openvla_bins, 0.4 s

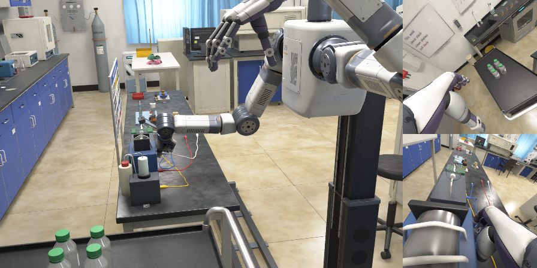R -186 97 1743, -29 88 37, 23 -31 92, 0, tips 9 38 104, 18 57 108, 7 45 63, -10 43 56, -22 42 51. L 80 -139 786, 3 95 32, 99 -7 11, 96, tips 15 12 123, 21 -106 124, 4 -106 125, -13 -107 122, -28 -104 102. Base. Camera 725, -3 -95 -32

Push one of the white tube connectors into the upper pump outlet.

128 128 128 129 129 129 1 128 128 128 128 128 128 128 128 128 128 128 128 128 128 128 124 129 128 128 128 127 255 128 128 128 128 128 128 128 128 128 128 128 128 128 128 128 128 128 128
